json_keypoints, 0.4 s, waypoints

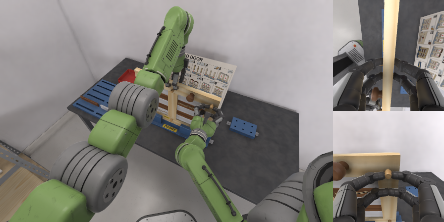R 492 -261 1006, 80 -58 -14, -59 -81 0, 8, tips 18 -12 131, 18 12 132, -18 5 129, -18 -5 129. L 621 -128 1056, 0 1 -100, 81 -59 -1, 15, tips 18 15 145, 18 -16 146, -18 -16 146, -18 15 146. Base. Head -9 52. Camera 109 -13 1523, 61 -9 -79, -15 -99 0
{"right": {"points": [396.1, -190.8, 1023.0, 500.2, -249.5, 1006.1, 483.9, -271.9, 1006.0], "thumb": [18.4, -11.9, 131.1], "index": [18.4, 11.8, 131.9], "middle": [-18.4, 4.9, 129.1], "ring": [-18.4, -5.2, 129.4]}, "left": {"points": [620.8, -128.2, 1175.6, 634.6, -137.8, 1055.5, 606.4, -117.2, 1055.7], "thumb": [18.2, 15.3, 145.3], "index": [18.4, -15.6, 145.7], "middle": [-18.4, -16.4, 145.9], "ring": [-18.4, 14.5, 145.6]}, "base": [0.0, 0.0, 0.000], "head": [-0.150, 0.900]}

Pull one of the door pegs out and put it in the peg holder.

{"right": {"points": [365.5, -168.5, 1021.3, 466.5, -231.9, 1004.3, 454.5, -247.9, 1004.3], "thumb": [18.4, 8.1, 115.2], "index": [18.4, -17.3, 105.9], "middle": [-18.4, -20.8, 108.0], "ring": [-18.4, 21.0, 107.3]}, "left": {"points": [620.9, -128.6, 1176.7, 629.2, -133.9, 1056.7, 613.0, -122.2, 1056.8], "thumb": [18.4, -14.5, 127.5], "index": [18.4, 28.8, 115.3], "middle": [-18.4, 28.7, 115.3], "ring": [-18.4, -27.3, 117.6]}, "base": [0.0, -0.2, 0.000]}
